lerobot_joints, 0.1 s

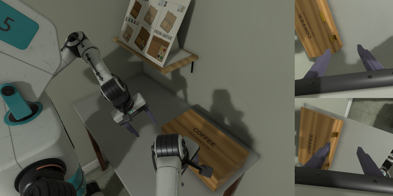R joints 119 80 -105 129 -93 79 129, 426 -314 199, 39 7 -92, -90 -17 -39, 80. L joints 114 5 -99 104 88 -77 -1, 425 -67 198, 39 -8 -92, -90 18 -39, 80. Torso joints 321. Base. Camera 143 -538 818, 41 65 -64, 82 -58 -5
{"right_j1.pos": 118.8, "right_j2.pos": 80.1, "right_j3.pos": -105.4, "right_j4.pos": 128.8, "right_j5.pos": -92.6, "right_j6.pos": 79.0, "right_j7.pos": 129.0, "right_grip.pos": 63, "left_j1.pos": 114.0, "left_j2.pos": 5.0, "left_j3.pos": -98.6, "left_j4.pos": 104.5, "left_j5.pos": 88.3, "left_j6.pos": -77.1, "left_j7.pos": -1.0, "left_grip.pos": 62, "t1.pos": 320.6, "forward.pos": 0.0, "left.pos": 0.0, "turn_left.pos": 0.0}

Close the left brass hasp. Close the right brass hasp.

{"right_j1.pos": 119.5, "right_j2.pos": 80.0, "right_j3.pos": -104.4, "right_j4.pos": 128.4, "right_j5.pos": -90.7, "right_j6.pos": 80.8, "right_j7.pos": 128.6, "right_grip.pos": 63, "left_j1.pos": 114.4, "left_j2.pos": 5.5, "left_j3.pos": -97.4, "left_j4.pos": 104.2, "left_j5.pos": 90.2, "left_j6.pos": -78.2, "left_j7.pos": -2.4, "left_grip.pos": 62, "t1.pos": 320.5, "forward.pos": 0.0, "left.pos": 0.0, "turn_left.pos": 0.0}
